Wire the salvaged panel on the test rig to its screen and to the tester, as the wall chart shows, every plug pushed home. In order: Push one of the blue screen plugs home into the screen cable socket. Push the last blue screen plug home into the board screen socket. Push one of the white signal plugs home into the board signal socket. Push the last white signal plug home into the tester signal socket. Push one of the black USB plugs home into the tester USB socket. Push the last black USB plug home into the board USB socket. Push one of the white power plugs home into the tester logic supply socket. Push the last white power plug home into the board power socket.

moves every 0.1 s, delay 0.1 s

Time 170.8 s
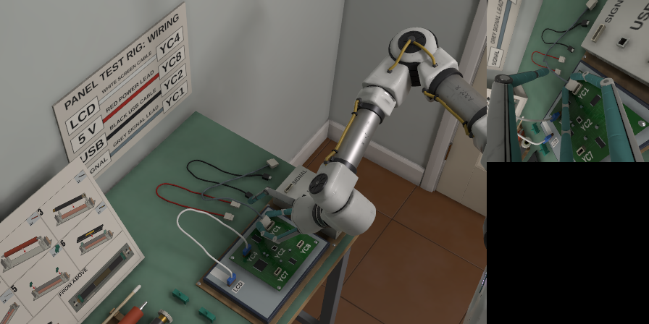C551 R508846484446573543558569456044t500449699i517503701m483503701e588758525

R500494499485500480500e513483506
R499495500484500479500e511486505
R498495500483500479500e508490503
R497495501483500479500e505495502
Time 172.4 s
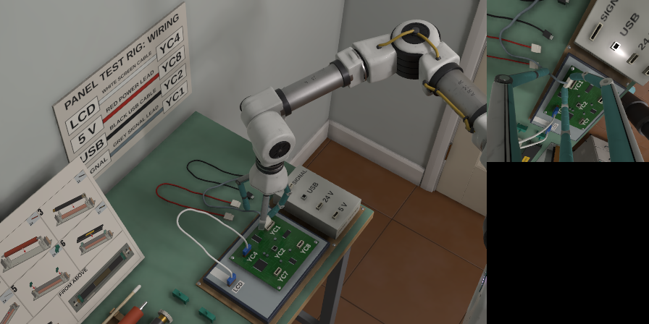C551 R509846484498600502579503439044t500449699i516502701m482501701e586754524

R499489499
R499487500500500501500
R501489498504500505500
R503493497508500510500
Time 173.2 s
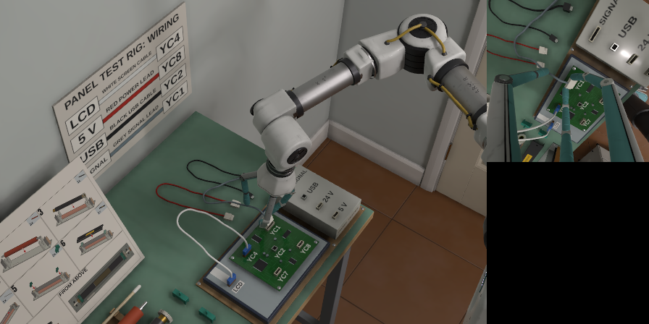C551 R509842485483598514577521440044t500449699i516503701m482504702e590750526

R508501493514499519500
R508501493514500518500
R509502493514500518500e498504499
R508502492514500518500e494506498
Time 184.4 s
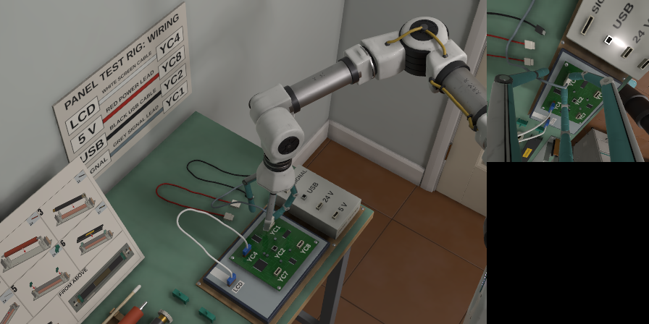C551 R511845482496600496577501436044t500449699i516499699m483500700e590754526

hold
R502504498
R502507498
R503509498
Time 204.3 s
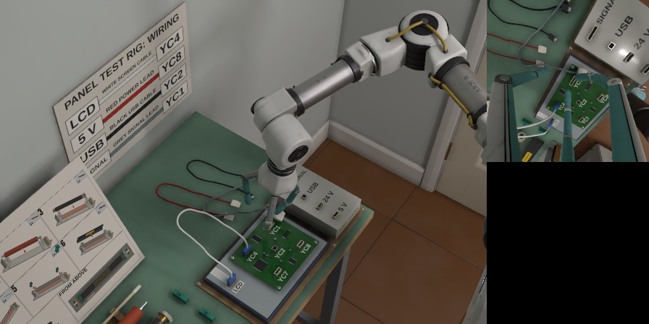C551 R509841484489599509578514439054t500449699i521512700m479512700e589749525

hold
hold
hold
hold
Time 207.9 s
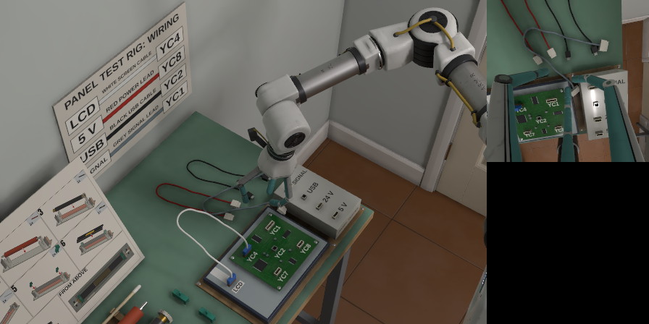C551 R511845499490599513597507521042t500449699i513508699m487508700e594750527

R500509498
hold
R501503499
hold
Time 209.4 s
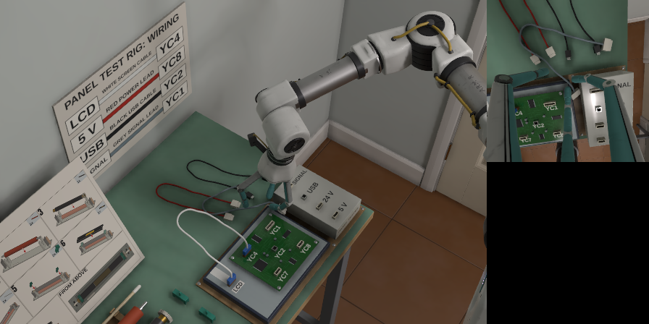C551 R510849499490599512597507522042t500449699i513508699m487508700e594751527

hold
hold
hold
Ri487492496m513493496
hold
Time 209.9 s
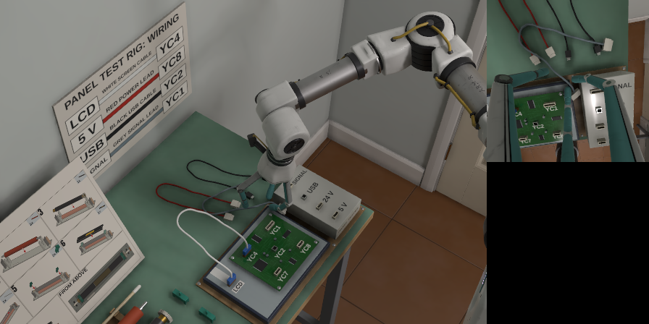C551 R510849499490599512597507522042t500449699i513508699m487507699e594751527

Ri489494497m511494497
hold
hold
hold
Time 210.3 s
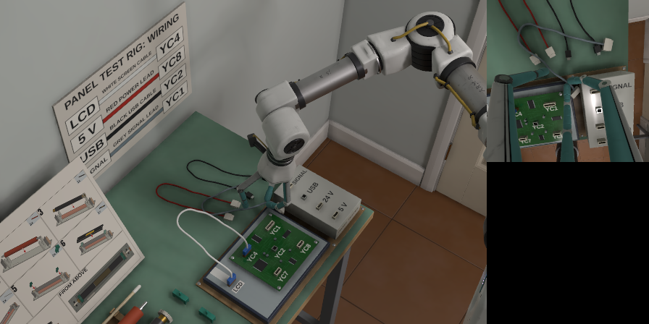C551 R510849499490599512597507522030t500449699i507502698m494502698e594751527

hold
hold
hold
Ri507506502m493506502
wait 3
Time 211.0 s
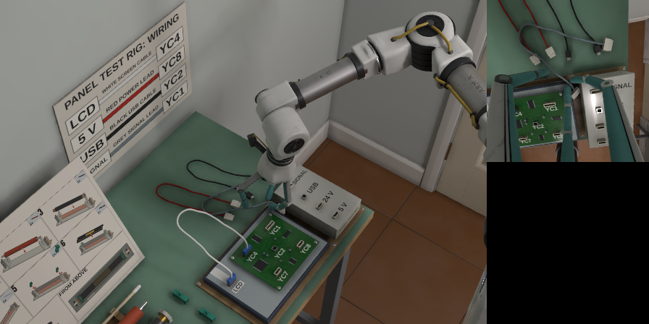C551 R510849499490599512597507522041t500449699i513507700m487507700e594751527

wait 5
R499501498
R498503497e497500499
R497504497
R498502498
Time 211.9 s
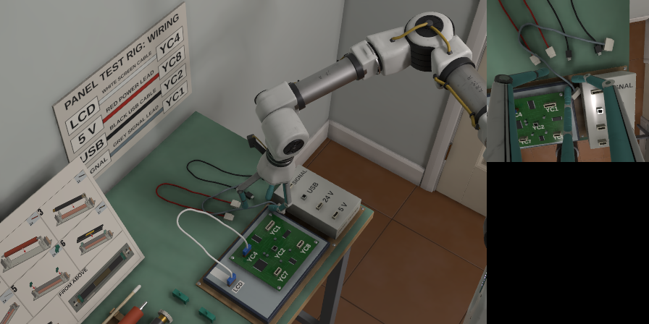C551 R510850498490599512597507522042t500449699i513507700m487507700e593751527

hold
hold
Ri487493496
Rm517490495
Rm519489494
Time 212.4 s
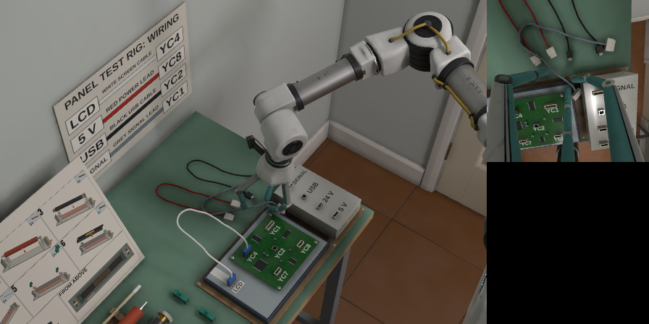C551 R510850498490599512597507522037t500449699i507504698m487507700e593751527

hold
hold
hold
hold
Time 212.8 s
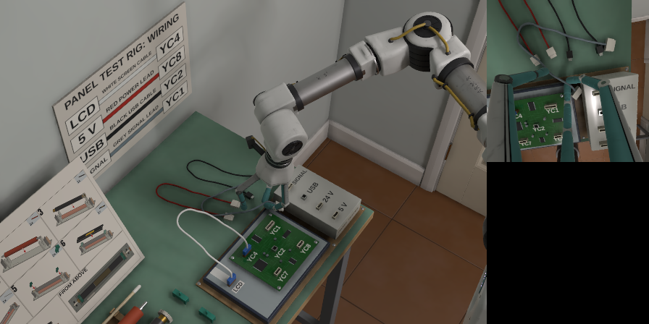C551 R510850498490599512597507522028t500449699i506498697m497501698e593751527

hold
hold
R500495499500501500500
R500492498499503500500
R498487498498505499500
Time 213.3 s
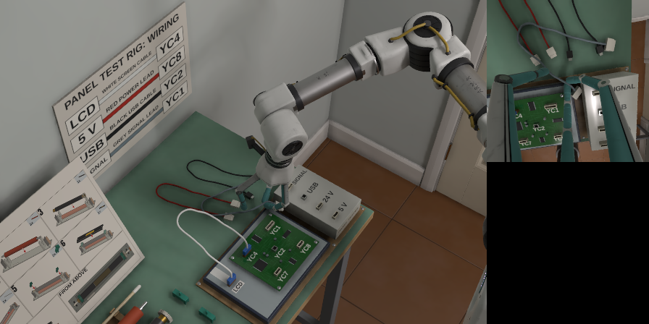C551 R509850498490599512597507521028t500449699i506498697m497501698e593751527

R497484497497507499500
R493485494496512500500
R490488490495517502500
R487493486495521503500
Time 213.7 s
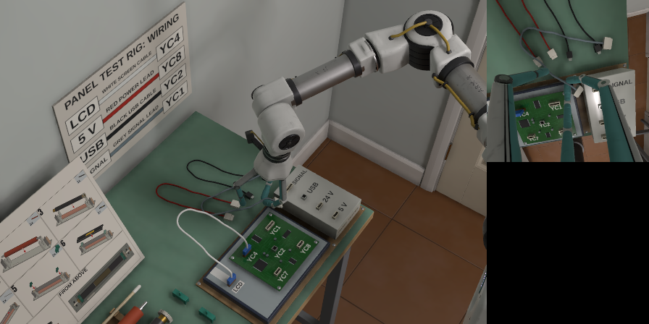C551 R508846497491599510599507512028t500449699i506498697m497501698e592750527

R485495485495523503500
R484496484495523503500
R485497483495523503500
R486500484495523503500
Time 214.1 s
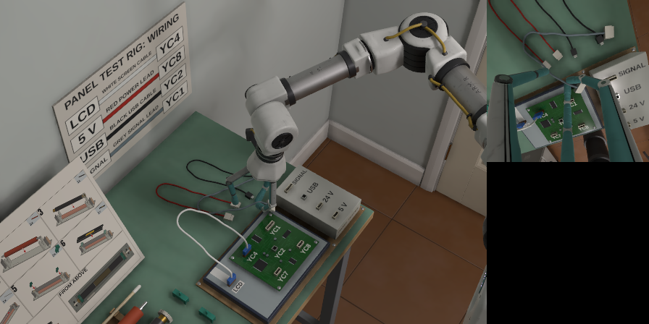C551 R503845493490599506599511488028t500449699i506498697m497501698e588751525

R488502486496521503500
R491505489498517502500
R494506493499513501500
Re496501498
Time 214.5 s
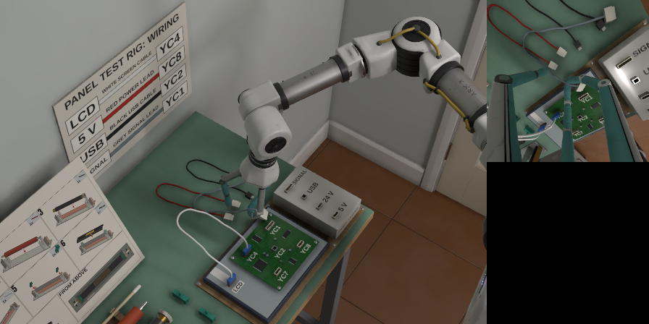C551 R499846489489599505593512466028t500449699i506498697m497501698e585752524

hold
hold
R501499498
hold
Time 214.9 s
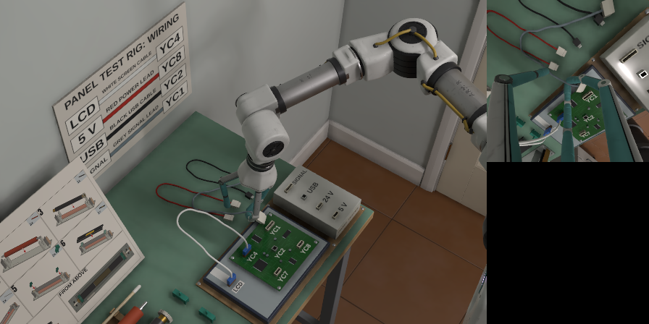C551 R499847489489599505591512461028t500449699i506498697m497501698e584752523

hold
hold
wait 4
R501501497
R501504495
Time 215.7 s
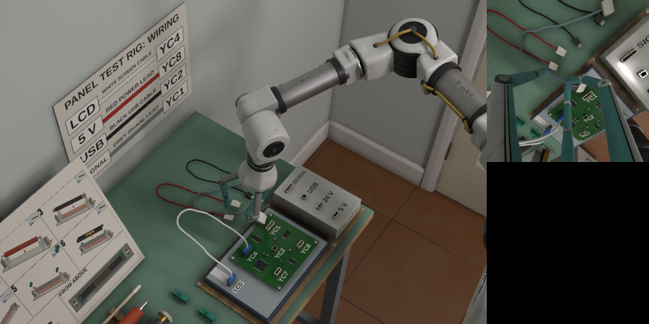C551 R499847489489599505591512461028t500449699i506498697m497501698e584752523

R502506493
R502507492
R502505493
hold
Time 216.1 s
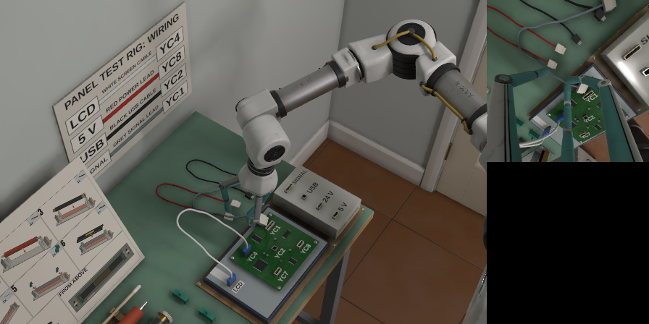C551 R499849487489599505591512462028t500449699i506498697m497501697e583753523

hold
hold
hold
Ri515514503m484510502
Ri515514502m484511502
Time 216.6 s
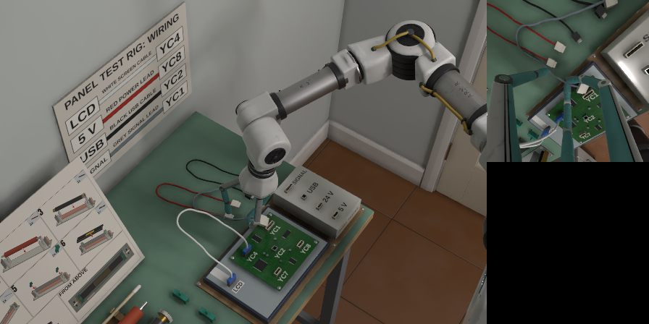C551 R499849487489599505591512462029t500449699i508501698m497501697e583753523

Rm482511503
Ri505503500m492505501
hold
hold
Rm498501500
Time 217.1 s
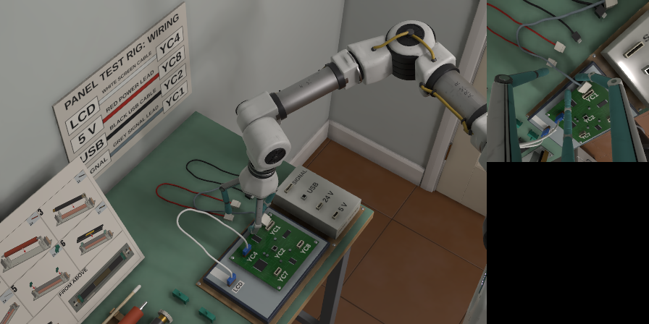C551 R499849487489599505591512462054t500449699i521512699m479512699e583753523

Rm499501500
Rm499501500
Rm499501500
Rm498502500
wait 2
R501494499m499502501
R501489499500501500500
R504486500499503497500
R507486501497506493500m501499500
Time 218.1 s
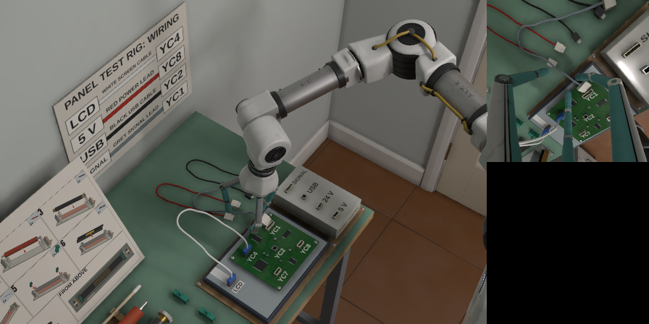C551 R500847487489599505591512461055t500449699i521512699m478514700e584752523

R510491503496508488500
R511496504495509486500
R510501503496507488500
R507505502
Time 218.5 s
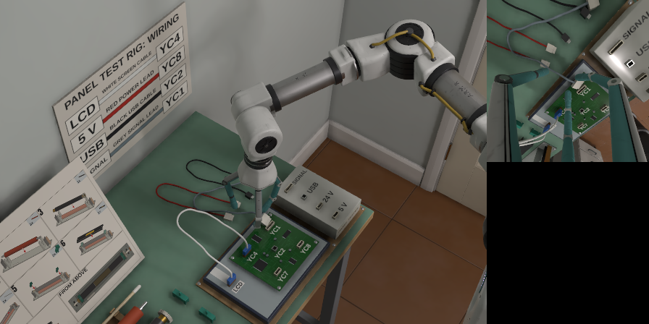C551 R504846488502600500588498453054t500449699i521512699m478513700e582753522

R504506500499502497500
R502507499
hold
hold
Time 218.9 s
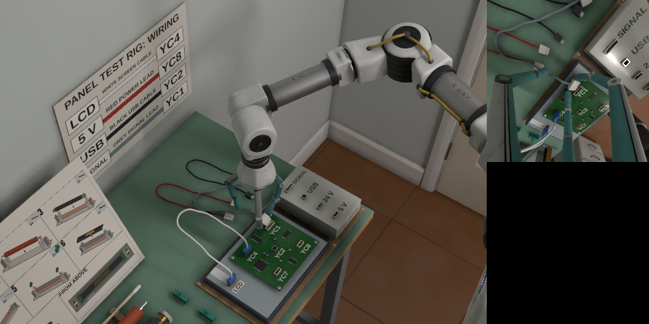C551 R505848488505600499587495451054t500449699i521512699m478513700e581754522

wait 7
R500499499
hold
hold
R500499499i488493500m512492499
hold
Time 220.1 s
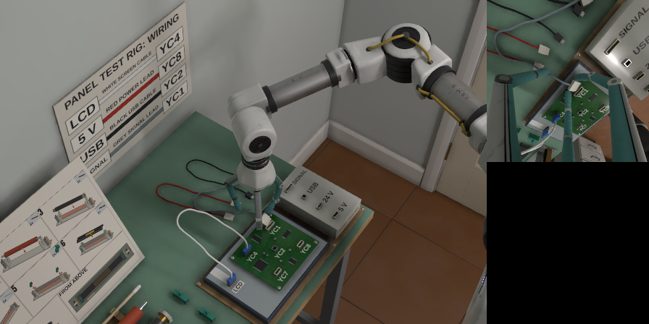C551 R505848488505600499587495451054t500449699i521512699m479513700e581754522

hold
Ri484494498m516494498
Ri478494496m522494496
Ri474495494m525496494
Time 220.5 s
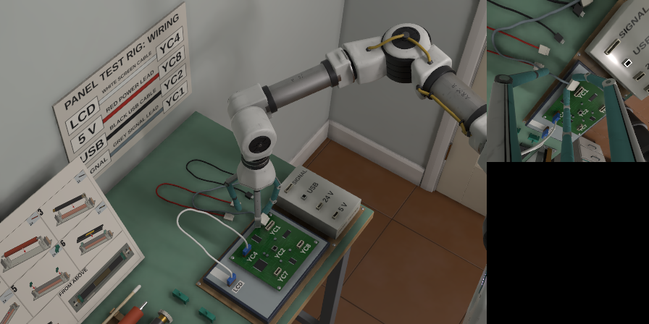C551 R505848488505600499587495451046t500449699i517506702m483506702e581754522

Ri469496489m531496490
Ri468499489m533498489
Ri466501489m534500489
hold
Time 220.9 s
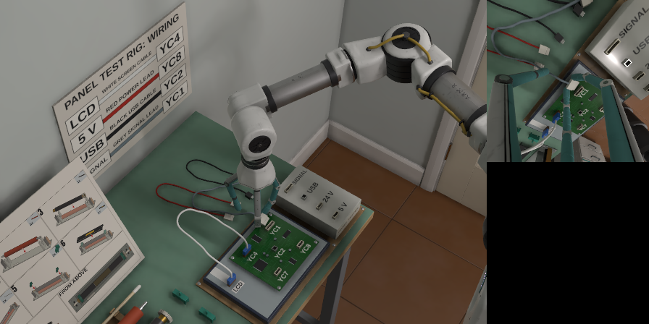C551 R505848488505600499587495451045t500449699i516506702m483506702e581754522

hold
R501499499
R501496498
R501492498
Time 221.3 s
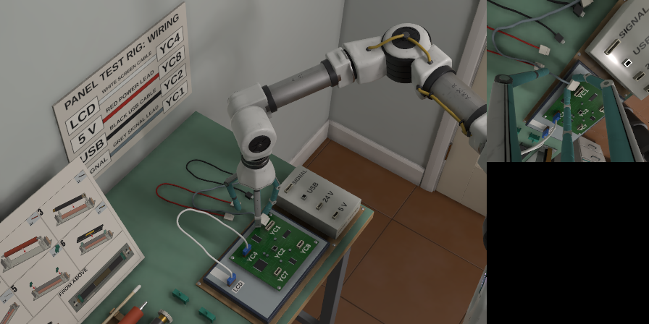C551 R505848488505600499587495451046t500449699i516508703m483508703e581754522

R501489498501500503500
R502487497503501506500
R505489496507502511500
R506492495510503515500
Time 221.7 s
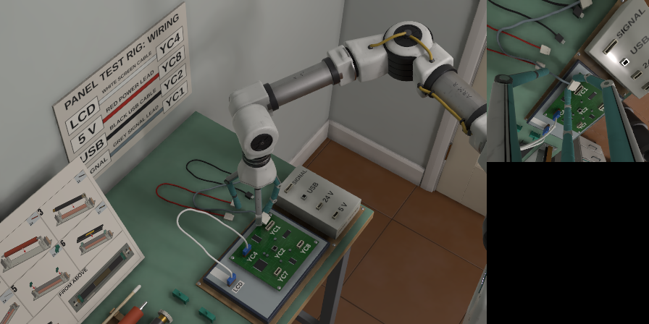C551 R505845488502600501587499451047t500449699i516509703m483509703e583752523

R507494494512503518500e520486509
R508496493512503519500
R508496493512503519500
R508497492512503519500
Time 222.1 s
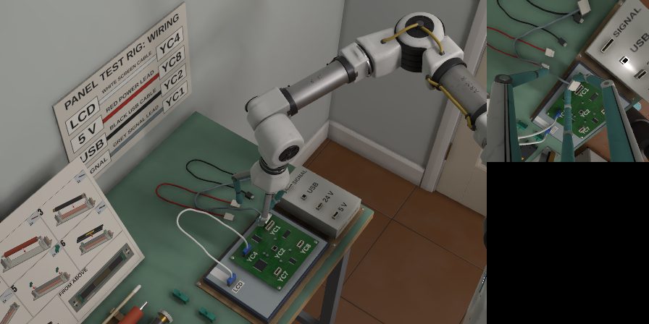C551 R505844488483598514583521449047t500449699i516509703m483509703e589748525

R507497493512503520500
R507497492513503520500
R507498493513503520500e501502501
R507498493513503520500e496505498
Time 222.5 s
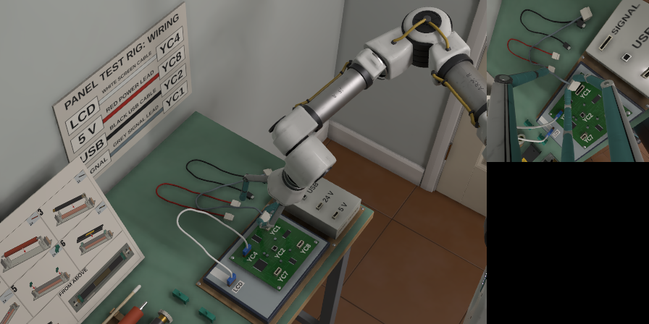C551 R506843487464589528575545451047t500449699i516509703m483509703e591747526

R506498493513503520500e492508497
R506497493512503520500e490510496
R507499493511503517500
R507499492508503514500
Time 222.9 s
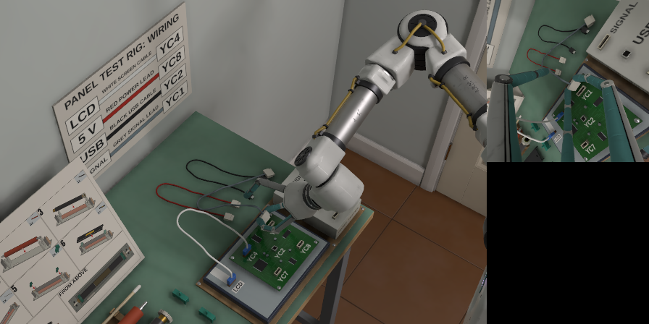C551 R507842486448575540562566457047t500449699i516509703m483509703e587750525

R507501492506502509500
R506501493503501505500
hold
hold
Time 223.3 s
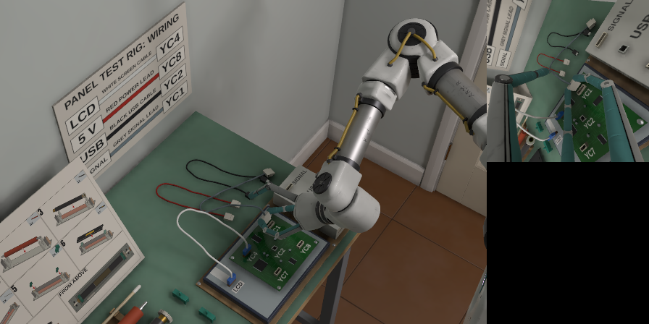C551 R509842485442567546554574460047t500449699i516509703m483510703e585753523

R501499498
hold
hold
hold
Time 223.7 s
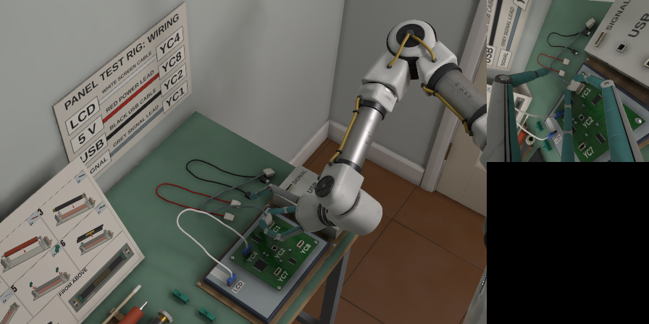C551 R509842484442567546554574460047t500449699i516509703m483510703e585753523

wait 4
R502499497502500503500
R504499496503501506500
R506500494504501508500
R505500494504502508500
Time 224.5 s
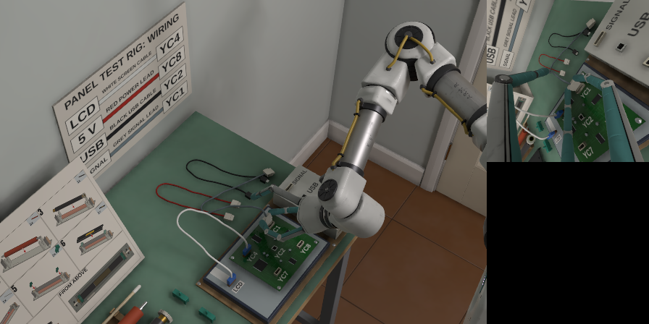C551 R510842484439563548550577461047t500449699i516509703m483510703e583755523

R504500495503501506500
R502501497502501504500
R502501498
R501501499
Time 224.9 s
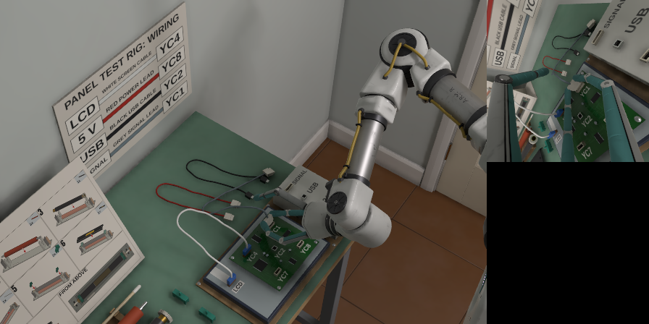C551 R510842483436559550545581463047t500449699i516509703m483510703e582758522

hold
R501501498
hold
hold
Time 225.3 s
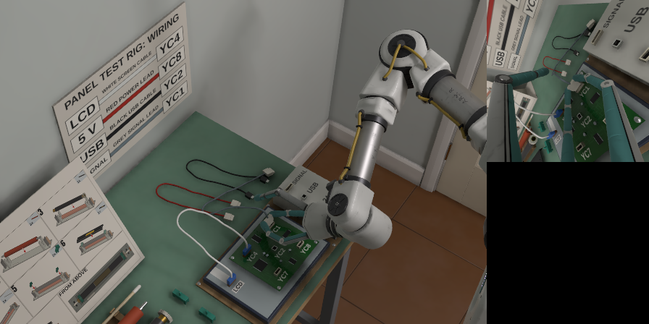C551 R510842483436558550545581463047t500449699i516509703m483509703e582759522

R501501497
hold
hold
R501501498
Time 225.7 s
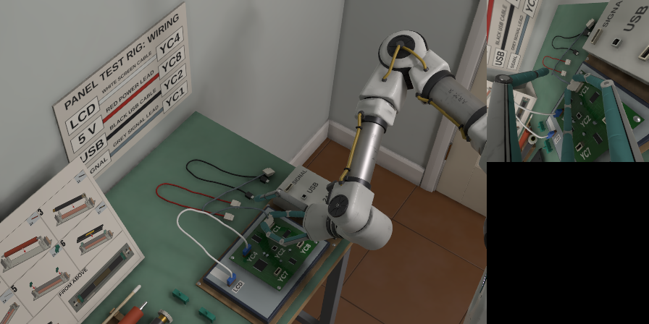C551 R510842483436558550545581463046t500449699i516509703m483509703e581759522

R502501498
hold
R502501498
R502501497
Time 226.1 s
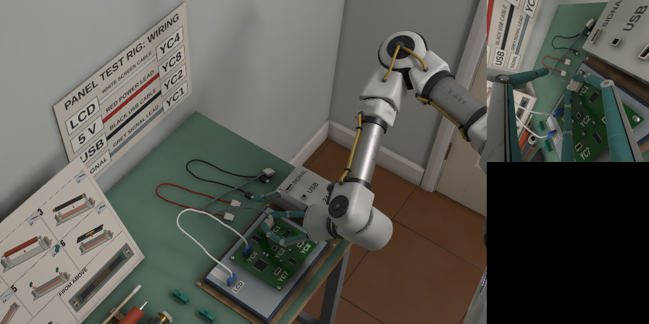C551 R511843483436558550545581463046t500449699i516508703m483509703e581759522

hold
R503501496
hold
R503502497
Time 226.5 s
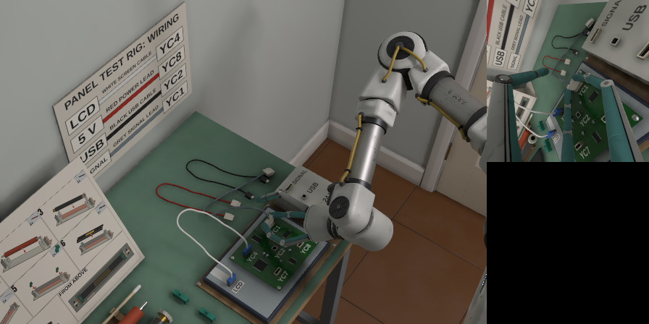C551 R511843482436558550545581463046t500449699i516508703m483509703e581759522

hold
hold
R502501498
R503501498
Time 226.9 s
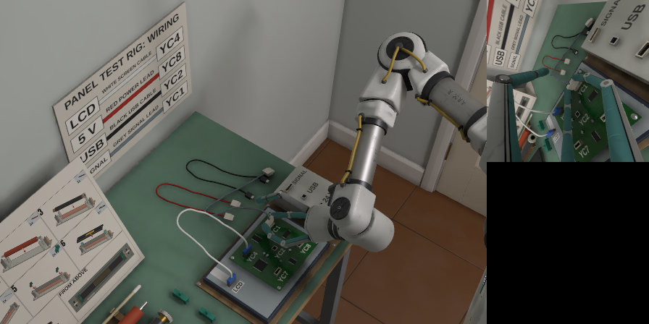C551 R511843482436558550545582463046t500449699i516507703m483509703e581760521

hold
hold
R502502498
hold
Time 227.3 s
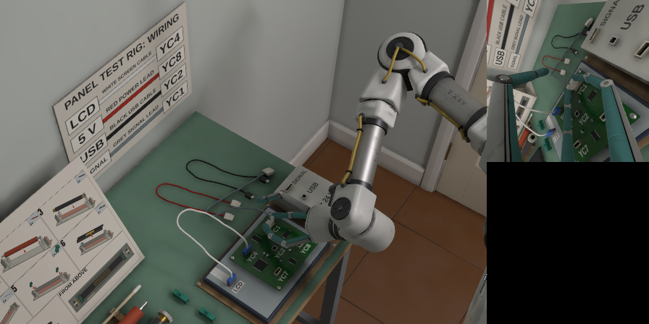C551 R511843482436558550545582463046t500449699i516507703m483508703e581760522

hold
R502501498
hold
hold
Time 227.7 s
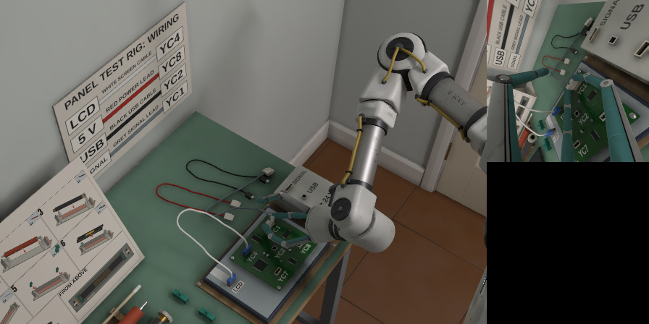C551 R512843482436558550545582463046t500449699i516507703m483508703e581760521

hold
hold
R502503498e500498500
R502505498
hold
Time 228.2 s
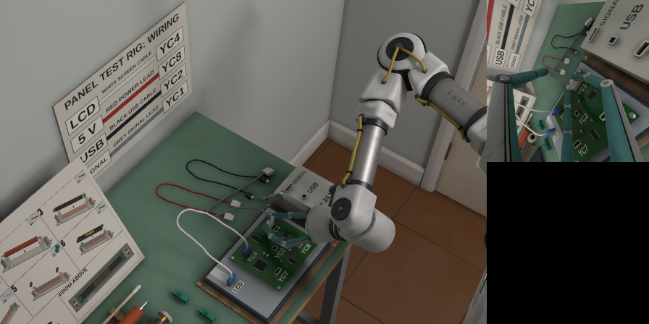C551 R512843482436558550545582463045t500449699i516506703m483508703e580760521

hold
hold
hold
R502505499
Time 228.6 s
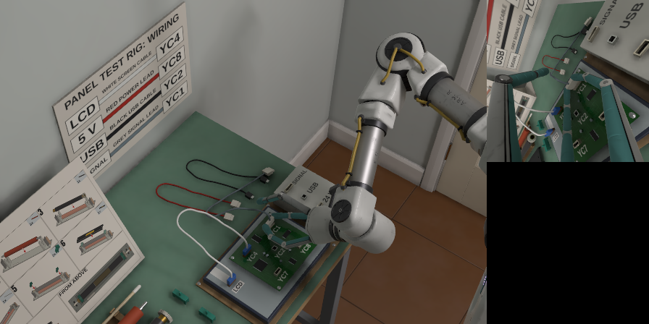C551 R512843482436558550544582463045t500449699i516505702m483507702e580760521

R502507499
R503508499
hold
hold
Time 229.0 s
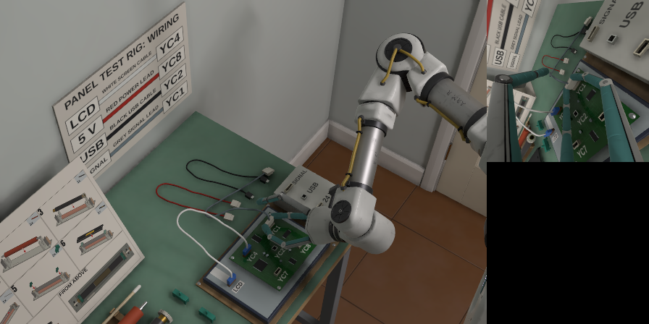C551 R512844482436557550544582463044t500449699i515502702m483505702e580760521

hold
hold
R503503499497500500500
R503502499495500502500
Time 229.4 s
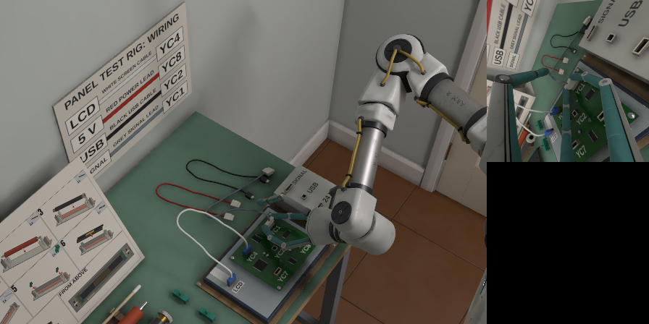C551 R512844482436557550544582463044t500449699i515501701m482505702e580760521

R504501500493500504500
R504501500493500504500
R503501500495500503500
hold
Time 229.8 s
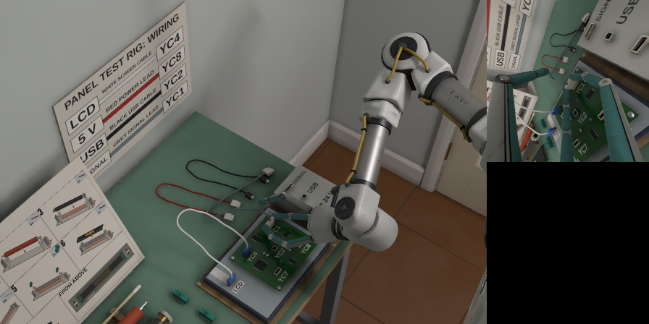C551 R512844482433558547541581458044t500449699i515502701m482506702e585761524

hold
hold
hold
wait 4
R502504498498499500500e499491499
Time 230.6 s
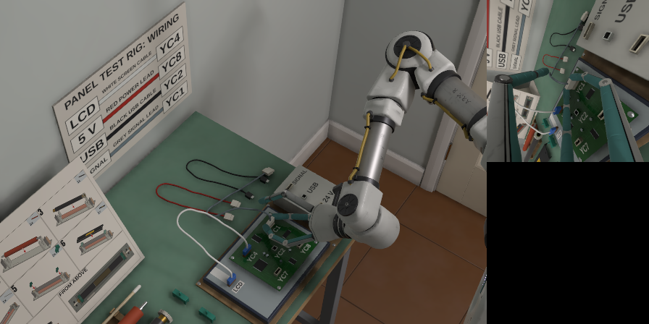C551 R512844482432558546540581457044t500449699i515502701m482506703e586761524

R502508499498499501500e493484498
R502510499497500501500e485478493
R502512499497500501500e481475491
R502511499e485482492
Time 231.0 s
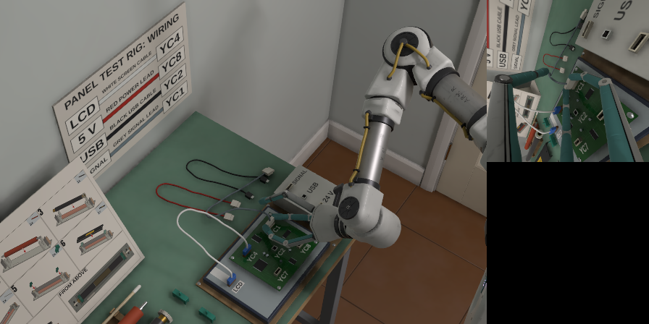C551 R512845482431557545538581455043t500449699i513498700m482505703e582755522

Ri493514499e492489496
Ri492520498
Ri494521498
Ri486516497m526499492
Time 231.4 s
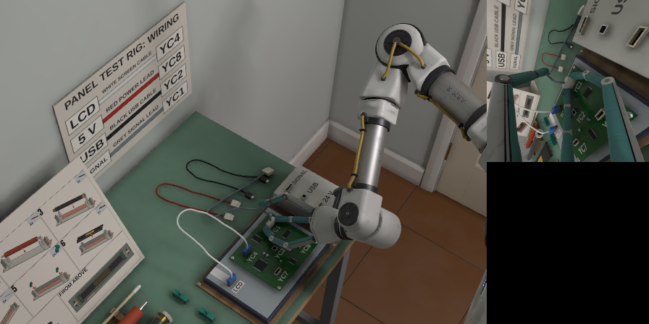C551 R512847481430557544538581454045t500449699i520504700m486506702e579753520

Ri478512496m520499493
R504503502i471507496m517498494
R503500501i473508497m515498495
R502496500i473509497m515498495
